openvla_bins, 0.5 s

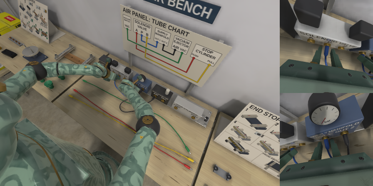R -41 -43 917, 16 -6 98, 81 58 -10, 27. L -168 -116 956, 39 8 92, 83 41 -38, 28. Base. Camera 811, 4 -53 -85

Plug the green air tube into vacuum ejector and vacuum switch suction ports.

127 128 119 128 128 128 64 124 127 120 128 128 129 65 128 128 128
